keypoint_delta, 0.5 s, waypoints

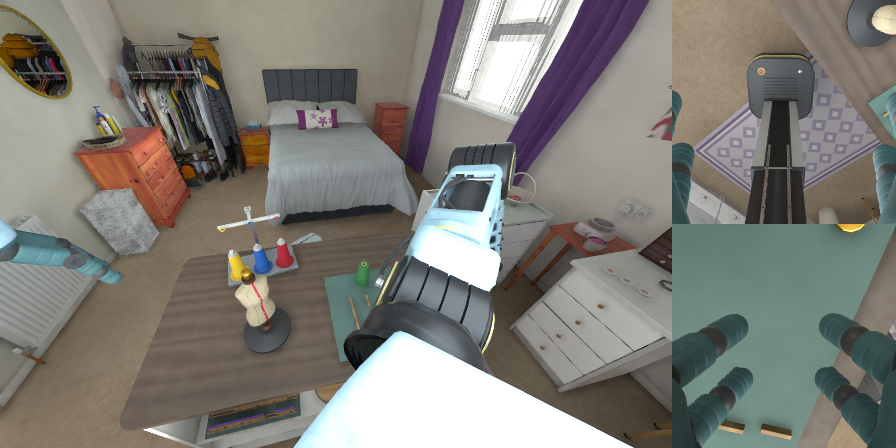R 393 663 407, 1 100 6, 45 5 -89, 39, tips 19 -28 131, 19 28 131, -19 28 131, -19 -28 131. L -325 228 126, 0 100 0, 50 0 87, 112, tips 19 66 131, 19 -66 131, -19 -66 131, -19 66 131. Base. Head -60 39. Camera 775, 1 64 77, 100 -1 0

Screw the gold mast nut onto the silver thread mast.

R579537496508503494490497477t500500500i500500500m500500500r500500500 L500500500500499500500499500 B500500500 E500500
